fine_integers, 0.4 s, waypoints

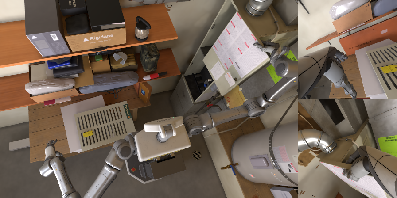R 368 -603 1746, 82 36 -44, 34 -93 -13, 3, tips 17 41 134, 22 61 133, 9 60 136, -11 57 129. L 219 702 1059, 20 -14 -97, -94 -32 -15, 104, tips 9 10 133, 25 -112 135, 6 -113 135, -11 -113 131. Camera -68 211 2460, 34 -18 -92, -27 -96 9
36757,-60343,174587,-24180,-3349,-14673,317,1701,4101,13374,2229,6058,13299,903,6018,13622,-1145,5736,12936,21934,70228,105893,-25136,18291,-3878,10370,880,966,13317,2488,-11245,13485,649,-11258,13531,-1133,-11327,13127

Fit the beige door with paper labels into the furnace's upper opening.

36397,-60919,174346,-24141,-3242,-14775,1154,1615,3596,13301,2253,6831,13345,971,6670,13563,-1146,6455,12983,21910,70155,106001,-25116,18285,-3846,10370,881,914,13357,2488,-11246,13485,649,-11253,13532,-1133,-11327,13127
